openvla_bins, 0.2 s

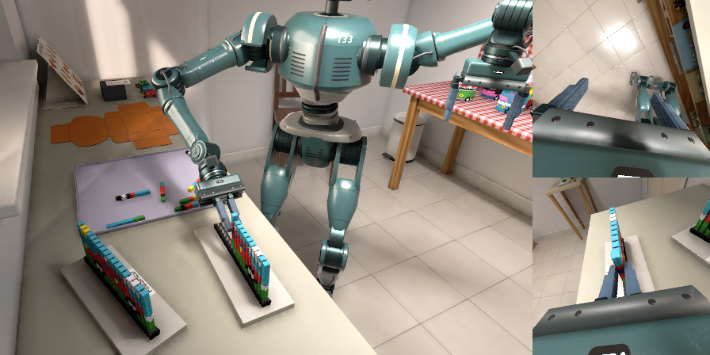R -77 110 826, 38 82 -42, -89 20 -42, 13. L 460 -128 773, -4 86 51, -95 -19 24, 110. Base. Camera 628, 4 -86 -51

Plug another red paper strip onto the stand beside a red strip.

128 133 131 128 128 128 20 128 128 128 128 128 128 255 128 128 128
